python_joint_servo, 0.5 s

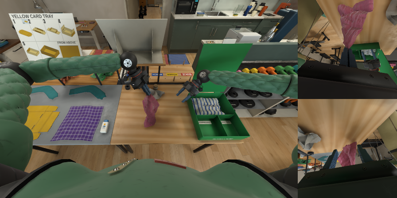R joints 81 64 -104 114 121 -58 -81, 600 -238 180, -28 61 -74, -92 -40 2, 60. L joints 79 44 -86 128 101 -66 -39, 531 2 313, -26 -47 -85, 88 -47 0, 2. Torso joints 831. Base. Head 0 52. Camera 139 -2 763, 61 0 -79, 0 -100 0
right.servo_j([1.407, 1.121, -1.815, 1.987, 2.114, -1.006, -1.410])
right.gripper.move(0.060)
left.servo_j([1.372, 0.771, -1.497, 2.228, 1.758, -1.152, -0.684])
left.gripper.move(0.002)
torso.move(0.831)
base.move(0.000, 0.000, 0.000)
head.move(0.002, 0.906)

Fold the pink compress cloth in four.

right.servo_j([1.292, 0.990, -1.753, 1.854, 2.375, -1.164, -1.712])
left.servo_j([1.373, 0.742, -1.484, 2.199, 1.831, -1.231, -0.863])
left.gripper.move(0.004)
head.move(0.000, 0.905)
